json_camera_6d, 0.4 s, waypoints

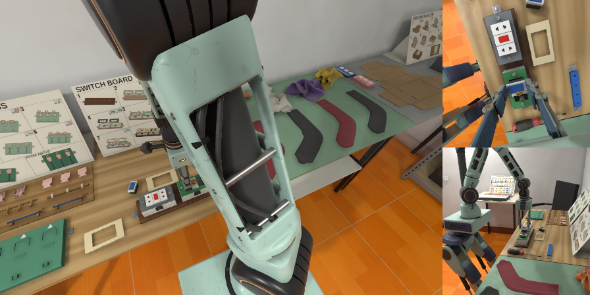R -124 101 673, -1 66 75, -41 -69 60, 43. Base. Camera 687, 0 -65 -76
{"arm": {"position": [-0.124, 0.101, 0.673], "rotation": [-0.913, 0.303, -0.273, -0.408, -0.691, 0.597], "gripper": 0.043}, "base": [0.000, 0.000, 0.000]}

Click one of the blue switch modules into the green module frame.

{"arm": {"position": [-0.124, 0.105, 0.677], "rotation": [-0.912, 0.309, -0.269, -0.410, -0.691, 0.596], "gripper": 0.034}, "base": [0.000, 0.000, 0.000]}
